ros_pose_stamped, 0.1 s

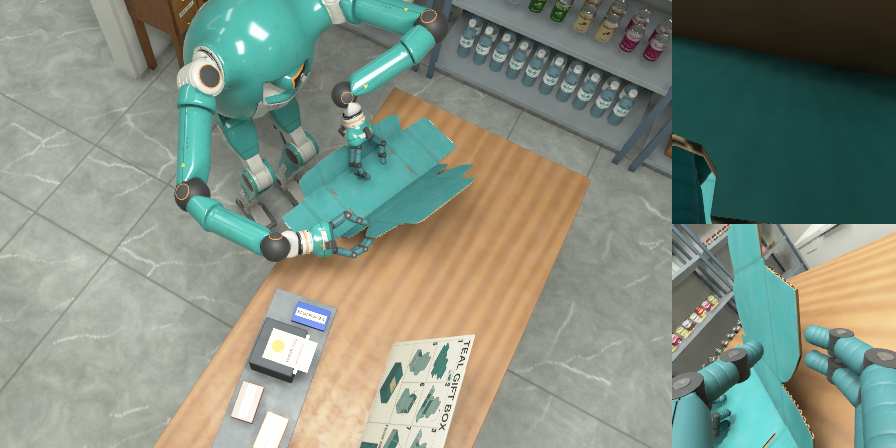R 692 -159 133, 38 91 -19, 72 -41 -56, 33, tips 0 -26 145, 12 25 147, -12 25 146. L 513 40 23, 63 0 -77, -11 99 -9, 60, tips 0 39 146, 12 -38 147, -12 -38 147. Base. Camera 1151 -694 1572, -32 31 -89, 63 78 4
right_pose: {position: {x: 0.6925, y: -0.1587, z: 0.1330}, orientation: {x: -0.740, y: -0.216, z: -0.399, w: 0.496}}
right_gripper: {position: 0.0331}
right_thumb: {thumb_x: 0.0000, thumb_y: -0.0256, thumb_z: 0.1454}
right_index: {index_x: 0.0115, index_y: 0.0245, index_z: 0.1470}
right_middle: {middle_x: -0.0115, middle_y: 0.0248, middle_z: 0.1464}
left_pose: {position: {x: 0.5130, y: 0.0402, z: 0.0226}, orientation: {x: -0.067, y: 0.939, z: -0.025, w: 0.336}}
left_gripper: {position: 0.0595}
left_thumb: {thumb_x: 0.0000, thumb_y: 0.0388, thumb_z: 0.1456}
left_index: {index_x: 0.0115, index_y: -0.0380, index_z: 0.1468}
left_middle: {middle_x: -0.0115, middle_y: -0.0377, middle_z: 0.1466}
base: {forward: 0.0000, left: 0.0000, turn_left: 0.000}

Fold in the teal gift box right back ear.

right_pose: {position: {x: 0.6875, y: -0.1914, z: 0.1240}, orientation: {x: -0.742, y: -0.213, z: -0.398, w: 0.495}}
right_gripper: {position: 0.0332}
right_thumb: {thumb_x: 0.0000, thumb_y: -0.0252, thumb_z: 0.1461}
right_middle: {middle_x: -0.0115, middle_y: 0.0250, middle_z: 0.1464}
left_pose: {position: {x: 0.5143, y: 0.0403, z: 0.0143}, orientation: {x: -0.067, y: 0.941, z: -0.029, w: 0.331}}
left_gripper: {position: 0.0630}
left_thumb: {thumb_x: 0.0000, thumb_y: 0.0408, thumb_z: 0.1456}
left_index: {index_x: 0.0115, index_y: -0.0410, index_z: 0.1474}
base: {forward: 0.0000, left: -0.0001, turn_left: 0.000}
